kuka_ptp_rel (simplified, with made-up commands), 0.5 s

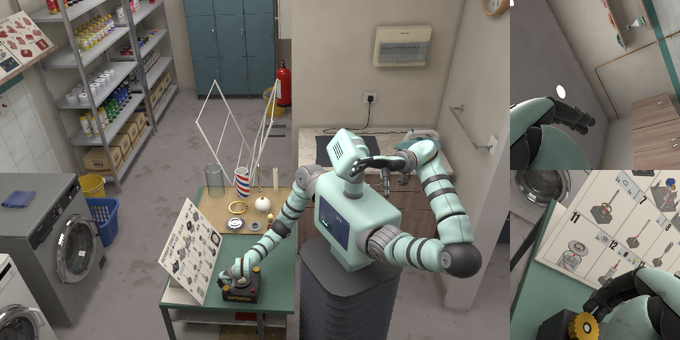R joints 18 13 -27 90 26 -123 129, 440 -226 935, 0 0 -100, 49 -87 0, 31, tips 13 17 104, 20 61 105, 6 61 105. L joints 160 93 -54 125 138 -132 52, 154 256 1711, 81 55 -21, -58 69 -44, 81, tips 13 10 103, 18 -89 104, 3 -90 105. Torso joints 443. Base. Camera 736 892 2340, -32 -76 -57, -90 42 -6

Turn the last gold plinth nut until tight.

R: GRIP(21.0)
R: SET_thumb({thumb_x -0.2, thumb_y 4.8, thumb_z 0.0})
R: SET_index({index_x 0.0, index_y -5.9, index_z 0.0})
R: SET_middle({middle_x 0.0, middle_y -5.1, middle_z 0.0})
